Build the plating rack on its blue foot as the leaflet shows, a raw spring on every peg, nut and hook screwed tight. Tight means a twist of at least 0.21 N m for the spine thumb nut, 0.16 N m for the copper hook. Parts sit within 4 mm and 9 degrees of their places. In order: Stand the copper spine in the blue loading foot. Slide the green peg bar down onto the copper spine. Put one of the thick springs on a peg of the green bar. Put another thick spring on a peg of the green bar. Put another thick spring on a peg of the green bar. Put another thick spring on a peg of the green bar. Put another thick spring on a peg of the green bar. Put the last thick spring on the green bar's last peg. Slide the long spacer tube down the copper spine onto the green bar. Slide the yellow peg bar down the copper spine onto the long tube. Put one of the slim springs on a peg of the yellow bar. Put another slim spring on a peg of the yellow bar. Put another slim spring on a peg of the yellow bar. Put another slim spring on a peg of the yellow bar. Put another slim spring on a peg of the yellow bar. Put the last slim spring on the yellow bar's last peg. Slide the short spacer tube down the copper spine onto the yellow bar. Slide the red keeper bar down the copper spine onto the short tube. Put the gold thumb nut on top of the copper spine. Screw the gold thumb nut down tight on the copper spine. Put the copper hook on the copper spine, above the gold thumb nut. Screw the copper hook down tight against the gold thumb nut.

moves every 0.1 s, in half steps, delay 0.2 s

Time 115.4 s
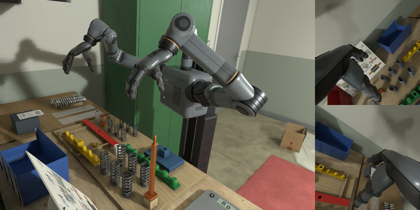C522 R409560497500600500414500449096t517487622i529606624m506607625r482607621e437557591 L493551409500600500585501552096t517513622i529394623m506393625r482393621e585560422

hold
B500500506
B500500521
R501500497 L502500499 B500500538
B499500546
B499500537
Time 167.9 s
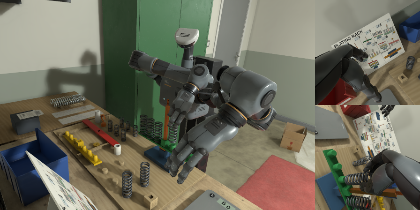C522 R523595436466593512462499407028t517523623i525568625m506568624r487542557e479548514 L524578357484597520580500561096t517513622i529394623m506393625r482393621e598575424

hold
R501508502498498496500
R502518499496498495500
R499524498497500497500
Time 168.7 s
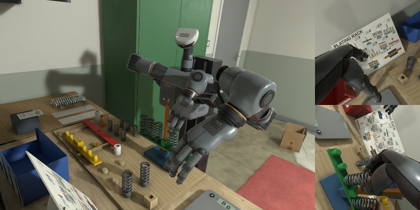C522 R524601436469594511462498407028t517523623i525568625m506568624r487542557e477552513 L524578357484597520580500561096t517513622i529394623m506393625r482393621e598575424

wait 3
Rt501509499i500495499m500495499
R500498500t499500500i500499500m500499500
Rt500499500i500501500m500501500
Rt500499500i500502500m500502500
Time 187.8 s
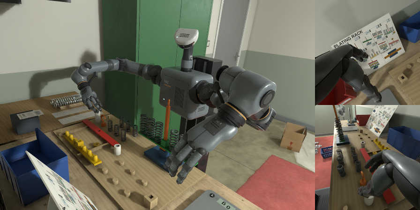C522 R423618521557582505511499401055t517511624i527582625m506582625r487540567e440575616 L524578357484597520580500561096t517513622i529394623m506393625r482393621e597575424

R500500500
hold
R500502500t500502500i500497500m500497500
R499518498501500497500t500505500i500495500m500495500
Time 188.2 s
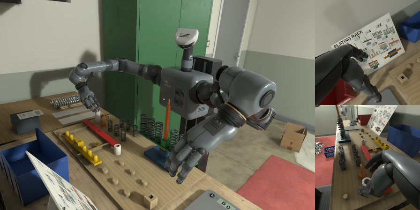C522 R419619525557582507513500401055t517511624i527582625m506582625r487540567e440575616 L524578357484597520580500561096t517513622i529394623m506393625r482393621e597575424

R499534498m500494500
R498540496t500504500i500495500m500494500
R497538497500498500500t500504500i500495500m500494500
R500524500t500504500i500495500m500494500
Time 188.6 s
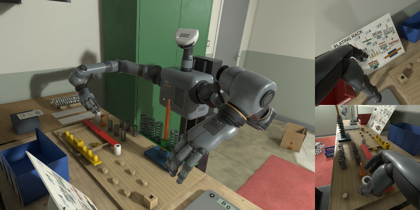C522 R419623525558581508513500401047t517515624i526578625m506578625r487540567e440577615 L524578357484597520580500561096t517513622i529394623m506393625r482393621e597575424

Rt500504500i500495500m500494500
Rt500505500i500495500m500494500
Rt500505500i500495500m500494500
Rt500506500i500495500m500494500
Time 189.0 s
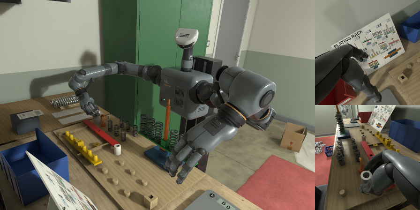C522 R419628525559581508514500401036t517519624i526572625m506570625r487540567e439580614 L524578357484597520580500561096t517513622i529394623m506393625r482393621e597575424

Rt500506500i500495500m500494500
Rt500501499i500495500m500499499
Ri500495500
R500500500t500503499i500499500m500497499
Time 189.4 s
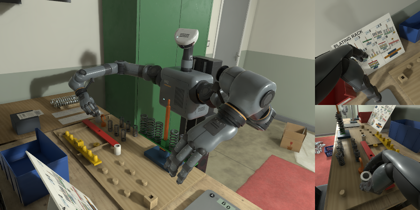C522 R419628525558581508514500401026t517523624i525566625m506565626r487540567e439579614 L524578357484597520580500561096t517513622i529394623m506393625r482393621e597575424

Rt501513498i500496499m500492498r500500499
R500498500t502522495i499493497m500489496r500500497
R500488500t502522494i499492497m500489495
R501474497i499491497m500488495r500500497
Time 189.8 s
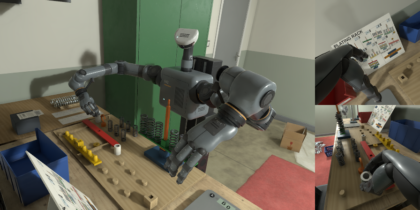C522 R419628525558581508514500401025t517523624i525564625m506565625r487540567e439579614 L524578357484597520580500561096t517513622i529394623m506393625r482393621e597575424

R502454488500502500500t502520495r500500497
R505438474r500500497e496482491
R512440443500506500500r500500497e488484477
R517452415502510499500
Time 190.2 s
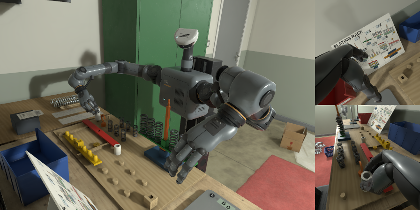C522 R419623524558581508513500401022t517525624i525564624m506564625r487540563e439578614 L524578357484597520580500561096t517513622i529394623m506393625r482393621e597575424

R518458402502510499500t502521494r500501497
R518458402500510500500t502522493i499490497m500487495
R524456406498512501500t502525492i499489496m500486494r500501498
R533454411498512501500t502527491i499488496m500485494r500501498
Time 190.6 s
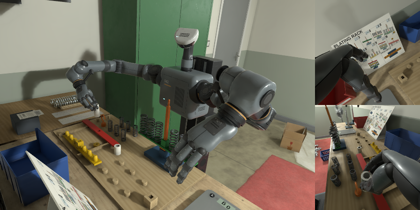C522 R422611508559581505508501400022t517525624i525563624m506564625r487540559e435577606 L524578357484597520580500561096t517513622i529394623m506393625r482393621e598575424

R547450420498512501500e488484460
R559448428498514501500r500501499e492476469
R570448439498514501500e496476480
R581448450500512500500e498476484
